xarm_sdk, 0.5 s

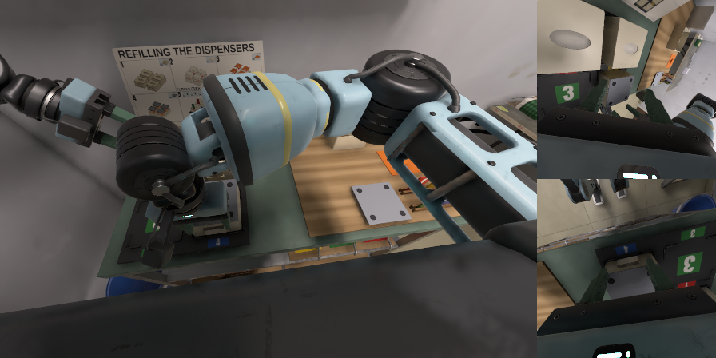R 334 95 944, 1 0 -100, 0 100 0, 65. L 508 216 1034, 0 -70 -71, 0 -71 70, 65. Base. Head -8 55. Camera 185 -10 1302, 57 -8 -82, -14 -99 0
right.set_servo_cartesian([334.4, 94.9, 944.3, -180.0, 0.5, -179.9])
right.set_gripper_position(506)
left.set_servo_cartesian([507.5, 216.0, 1033.6, 135.3, 0.0, 0.1])
left.set_gripper_position(500)
base.move(0.0, 0.0, 0.0)
head.move(-7.9, 54.9)

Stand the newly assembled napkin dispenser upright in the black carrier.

right.set_servo_cartesian([337.1, 95.5, 901.5, -179.9, 0.4, -179.9])
left.set_servo_cartesian([507.6, 215.9, 1033.5, 135.4, -0.1, 0.1])
